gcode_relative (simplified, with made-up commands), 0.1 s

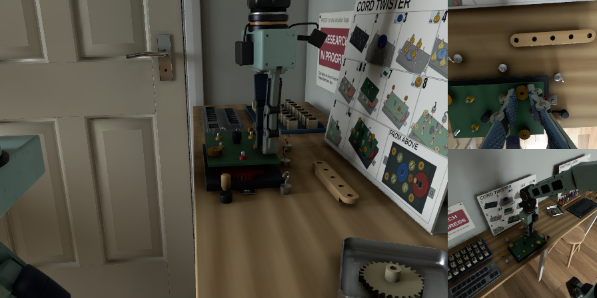R 522 47 68, 0 0 -100, 21 -98 0, 22. Base. Camera 401 -610 261, 7 95 -30, 100 -8 -2

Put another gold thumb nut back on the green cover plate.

G91 G1 X-0.2 Y-0.1 Z0.5 A0.0 B0.1 C-12.4 S0.0
